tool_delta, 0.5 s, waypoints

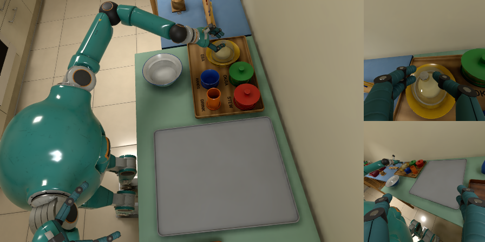R -277 637 81, 61 50 61, 54 30 -78, 126, tips 0 -75 146, 12 74 147, -12 74 147. L 94 841 840, 77 55 33, 19 30 -94, 32, tips 0 25 145, 12 -24 147, -12 -25 147. Base. Camera 1761, -9 88 46, 100 10 0

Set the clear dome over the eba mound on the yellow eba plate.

R500500500 L538488410497493483547t500524500i500476500m500477500 B500500500
